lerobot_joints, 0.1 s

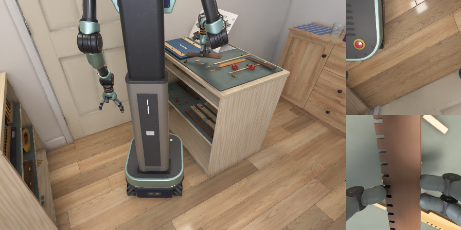R joints -13 21 111 17 -99 31, 338 -343 882, -4 -8 -100, 91 -41 0, 33, tips 0 -27 130, 12 23 130, -12 23 130. L joints -32 4 66 0 -35 -89, 80 285 609, 0 6 -100, 3 100 6, 126, tips 0 75 145, 12 -74 147, -12 -74 147. Torso joints 858. Base. Camera -1068 -132 1480, 78 0 -62, 0 -100 0
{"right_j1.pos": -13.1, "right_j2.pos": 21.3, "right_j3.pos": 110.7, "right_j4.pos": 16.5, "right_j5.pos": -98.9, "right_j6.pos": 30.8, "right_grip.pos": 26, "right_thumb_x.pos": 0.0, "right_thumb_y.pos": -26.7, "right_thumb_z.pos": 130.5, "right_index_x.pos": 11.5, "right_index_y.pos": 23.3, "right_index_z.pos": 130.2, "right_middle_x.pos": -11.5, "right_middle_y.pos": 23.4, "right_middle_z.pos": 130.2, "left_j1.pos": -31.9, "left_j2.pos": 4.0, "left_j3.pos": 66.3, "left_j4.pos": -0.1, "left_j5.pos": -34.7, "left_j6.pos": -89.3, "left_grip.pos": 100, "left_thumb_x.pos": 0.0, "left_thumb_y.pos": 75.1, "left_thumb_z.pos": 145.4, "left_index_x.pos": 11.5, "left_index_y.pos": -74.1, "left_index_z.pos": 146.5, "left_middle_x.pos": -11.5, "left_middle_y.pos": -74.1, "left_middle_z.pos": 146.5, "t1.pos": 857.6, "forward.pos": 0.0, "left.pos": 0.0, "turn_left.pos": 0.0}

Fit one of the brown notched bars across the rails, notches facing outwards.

{"right_j1.pos": -1.4, "right_j2.pos": 13.5, "right_j3.pos": 100.8, "right_j4.pos": 8.7, "right_j5.pos": -103.2, "right_j6.pos": 11.4, "right_grip.pos": 15, "right_thumb_x.pos": 0.0, "right_thumb_y.pos": -11.7, "right_thumb_z.pos": 121.5, "right_index_x.pos": 11.5, "right_index_y.pos": 13.3, "right_index_z.pos": 126.2, "right_middle_x.pos": -11.5, "right_middle_y.pos": 13.4, "right_middle_z.pos": 126.2, "left_j1.pos": -31.9, "left_j2.pos": 4.0, "left_j3.pos": 66.2, "left_j4.pos": -0.1, "left_j5.pos": -34.6, "left_j6.pos": -89.3, "left_grip.pos": 100, "left_thumb_x.pos": 0.0, "left_thumb_y.pos": 75.2, "left_thumb_z.pos": 145.4, "left_index_x.pos": 11.5, "left_index_y.pos": -74.1, "left_index_z.pos": 146.5, "left_middle_x.pos": -11.5, "left_middle_y.pos": -74.1, "left_middle_z.pos": 146.5, "t1.pos": 857.6, "forward.pos": 0.0, "left.pos": -0.1, "turn_left.pos": 0.0}
